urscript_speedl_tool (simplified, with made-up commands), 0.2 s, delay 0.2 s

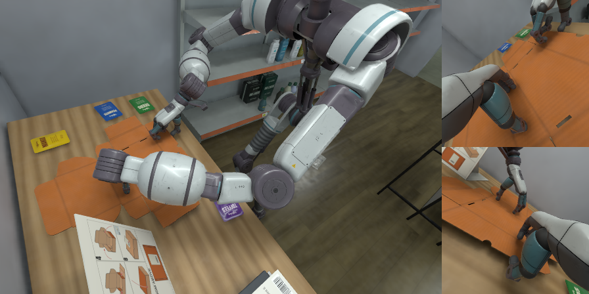R -139 745 719, -11 99 -9, -78 -14 -61, 30, tips 24 23 134, 25 92 135, 8 54 93. L -260 760 501, -1 100 0, 48 0 -88, 90, tips 21 -2 154, 29 -113 155, 5 -113 154. Base. Camera 1562, 10 73 68, 99 -14 0

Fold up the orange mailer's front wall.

right: speedl(in_tool([-0.004, 0.063, -0.114, 0.00, 0.00, 0.00]), a=5)
right: rq_move(199)
right: set_thumb([0.000, 0.000, 0.000])
right: set_index([0.000, 0.000, 0.000])
right: set_middle([0.000, 0.000, 0.000])
left: speedl(in_tool([0.000, 0.000, 0.000, 0.00, 0.00, 0.00]), a=5)
left: rq_move(62)
left: set_thumb([0.000, 0.000, 0.000])
left: set_index([0.000, 0.000, 0.000])
left: set_middle([0.000, 0.000, 0.000])
set_base([0.000, 0.000, 0.00])
